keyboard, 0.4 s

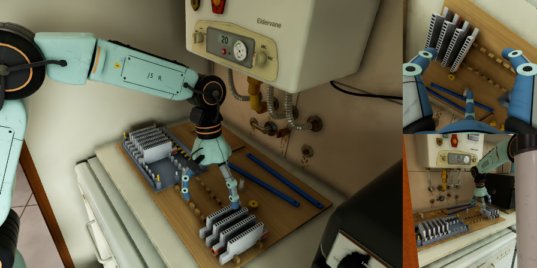R 41 478 502, 13 97 -20, -54 23 81, 129, tips 0 -73 147, 62 36 147, -63 36 147. Base. Camera 580, 1 53 85, 100 -1 0

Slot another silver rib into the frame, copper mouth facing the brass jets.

> d33 f1 s45 x1
